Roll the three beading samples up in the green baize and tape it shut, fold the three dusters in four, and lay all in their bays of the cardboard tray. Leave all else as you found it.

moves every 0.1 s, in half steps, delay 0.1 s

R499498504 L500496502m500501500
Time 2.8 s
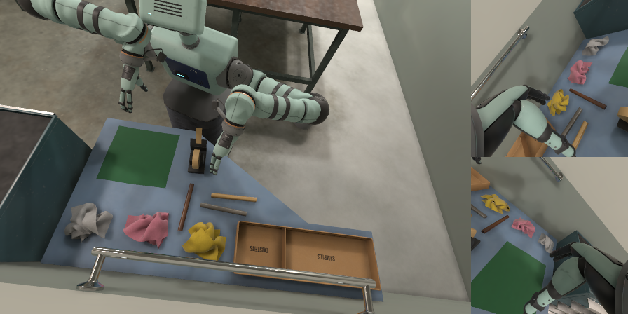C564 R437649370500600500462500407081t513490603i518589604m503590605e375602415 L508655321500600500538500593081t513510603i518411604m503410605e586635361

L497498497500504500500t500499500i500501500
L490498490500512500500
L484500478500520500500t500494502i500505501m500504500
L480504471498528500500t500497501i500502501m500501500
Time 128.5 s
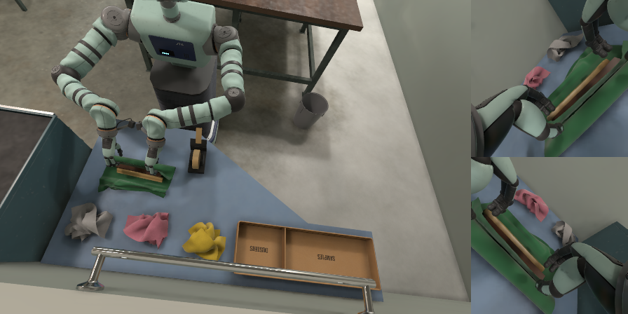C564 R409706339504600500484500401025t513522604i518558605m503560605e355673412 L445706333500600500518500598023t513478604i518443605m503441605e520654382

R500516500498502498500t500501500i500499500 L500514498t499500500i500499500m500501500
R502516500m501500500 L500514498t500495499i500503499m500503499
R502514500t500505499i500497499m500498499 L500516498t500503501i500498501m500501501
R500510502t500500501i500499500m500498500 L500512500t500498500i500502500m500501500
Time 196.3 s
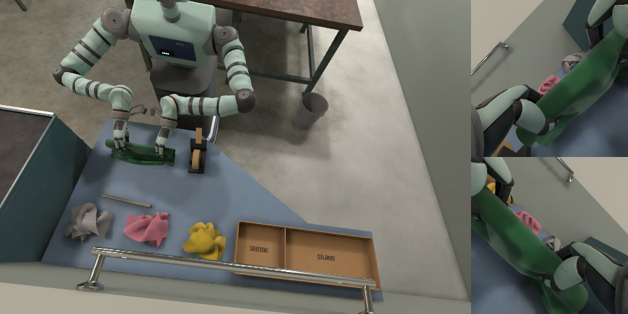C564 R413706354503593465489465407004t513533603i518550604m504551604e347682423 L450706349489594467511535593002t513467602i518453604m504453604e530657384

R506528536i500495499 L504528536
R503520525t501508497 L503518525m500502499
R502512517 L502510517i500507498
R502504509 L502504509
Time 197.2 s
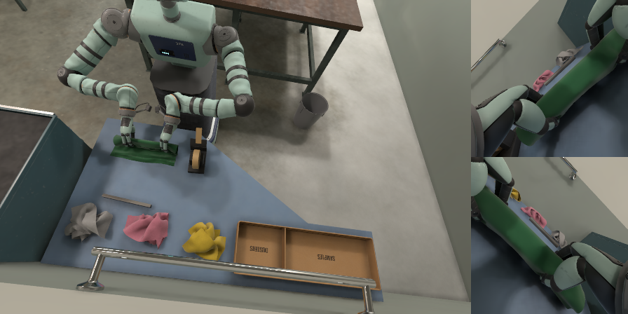C564 R414714363503594465489466407003t513534603i518549604m504549604e346688428 L451714358489594467511534593001t513467603i518453605m504453604e530663385

R498496481e502488490 L498496481
R498496471e503486486 L498496471m500502499
R496496462e505488485 L498496463
R497496458e508490483 L495496458m500503499
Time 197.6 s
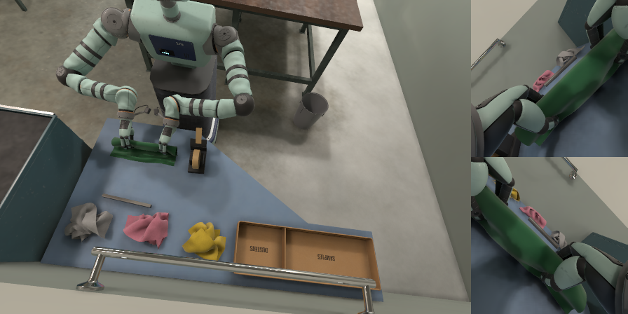C564 R414714358503594465489466407001t513536602i517549604m504549604e347686426 L450714354489594467511534593000t514466603i518453605m504453604e530662385

R495496458t501507498e509490486 L495496458
R495496460i500495499m500499500e509490486 L497496460
R497498460e512492484 L497496460
R497498467e511494486 L497498467
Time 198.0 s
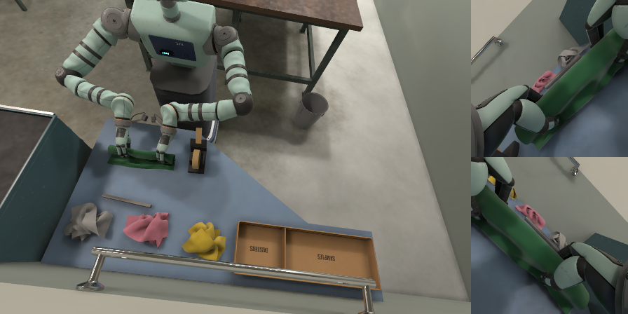C564 R413714349503594466489466407000t513536602i517549604m504549604e348683422 L449714344489594467511534593000t514466603i518453605m504454604e529661384

R499496477t501507497i500494498m500498500 L497498477
R498496489 L498496489
hold
Rt501508497 L502496502
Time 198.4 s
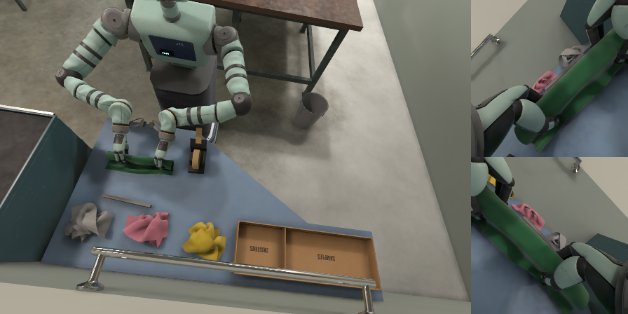C564 R412714343503594465489466407000t513536603i517549604m504548604e350682420 L448714338489594467511534593000t514466603i518453605m504454604e527660384

R502496502
hold
R501496504498500500500t500505499i500496499m500500499 L501498504t500495498i499505498m500501500
R503498507t500498500i500499500m500502500 L501498506498500502500t500501500i500500499m499498500
R502498509498500502500t499490502i500505501m500506501 L502498511t499509502i500493501m499492501
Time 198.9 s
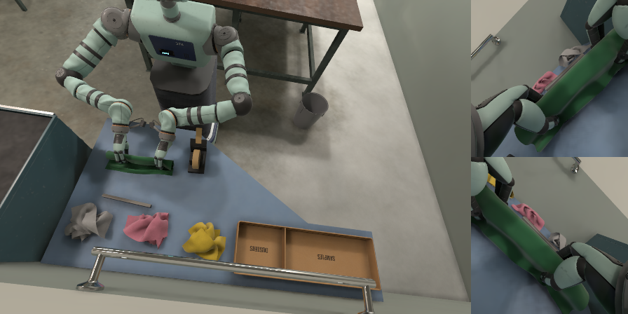C564 R412714343503594465489465407000t513536603i517549604m504548604e350683421 L448714338489594467511534593000t514466603i518453605m504454604e527660384

R502498511496500501500t499492502i500503501m500503502 L501498513496500499500t499507502i500495501m500495501
R502498511500500500500t500488501i500508501m500507501 L502498511498500500500t499511501i500491501m500492501
R502498511504500499500t500496500i500501500m500501500 L502498509504500499500t500503500i500498500m500498500
R502496509506500499500t500493500i500505500m500506500 L502496509508500500500t500506500i500494500m500494500
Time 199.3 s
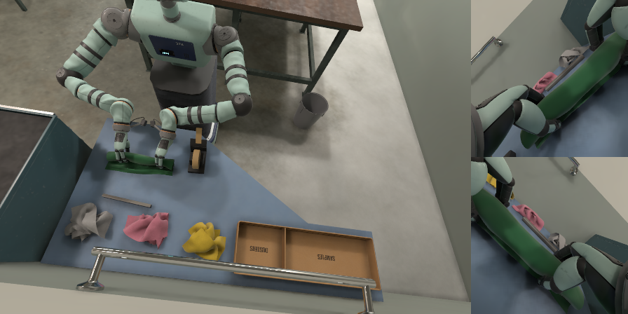C564 R412714345502593464489464407014t512526605i518553605m504553605e350684422 L448714340489593465511536593014t512474604i518447605m504447605e528661384

R501496506509500498500t500499500i500501500m500501500 L500496508510500500500t500501500i500499500m500499500
R501496506511500498500t500493500i500506500m500506500 L501496506511500498500t500507500i500494500m500494500
R501496506510500500500t500498500i500501500m500501500 L501496506509500498500t500502500i500499500m500499500
R501496506508500500500t500492500i500506500m500506500 L501496506508500500500t500506500i500494500m500494500e497488497
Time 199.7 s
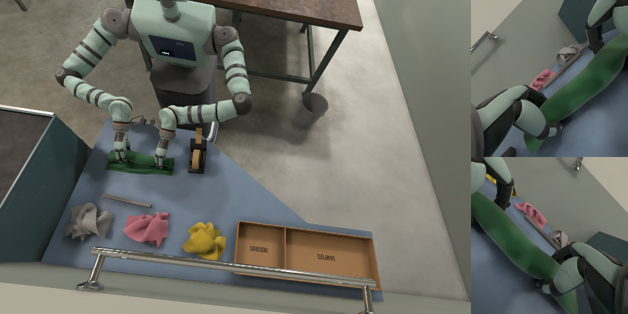C564 R412715346504595470488470405023t513522604i518557605m504557605e349683421 L449715342490595472511529595023t512478604i518443605m503443605e528660384

R503496507509500498500t500496500i500501500m500501500 L501496504510500500500t500501500i500499500m500499500
R503496507508500500500t500492500i500506500m500506500 L503496507508500500500t500506500i500494500m500494500
R501496506506500499500t500497500i500501500m500501500 L502496509504500499500t500501500i500499500m500499500
R500496508t500494500i500506500m500506500 L502496509502500498500t500506500i500494500m500494500
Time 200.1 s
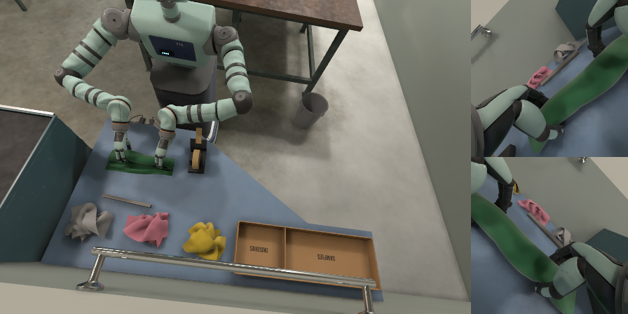C564 R413714347504597476488477403033t513516604i518562605m503562605e350681420 L449715343490597478511523597032t512483604i518438605m503438605e528658384

R502496509502500500500t500498500i500501500m500502500 L500496508504500499500t501501500i500499500m500499500
R502496509504500501500t500495500i500506500m500507500 L500496508t501506500i500494500m500494500
R502496509504500499500t500499500i500501500m500501500 L503494507502500500500t500501500i500499500m500499500
R500494508t500495500i500506500m500506500 L503494507504500501500t500506500i500494500m500494500
